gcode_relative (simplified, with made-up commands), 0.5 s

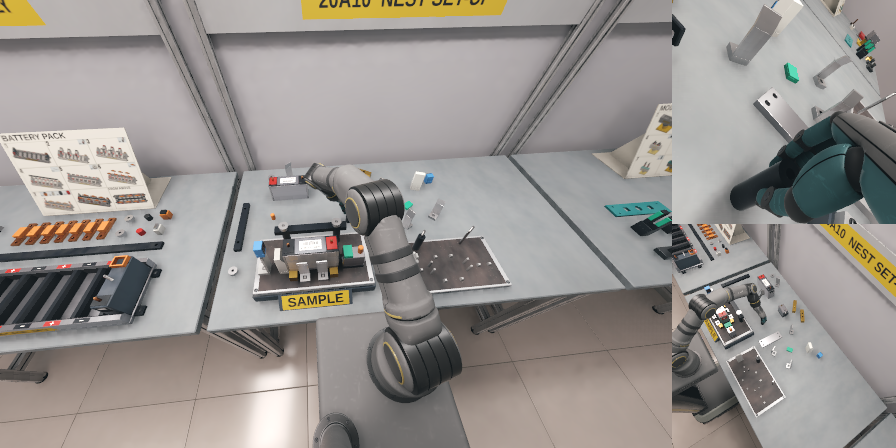R 548 50 56, 0 0 -100, 0 -100 0, 16, tips 13 26 105, 18 56 106, 4 54 106. Base. Head -6 53. Camera 14 152 689, 60 -6 -80, -10 -100 0

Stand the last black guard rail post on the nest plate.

G91 G1 X-27.1 Y-66.6 Z44.0 A0.1 B0.4 C10.6 S1.5
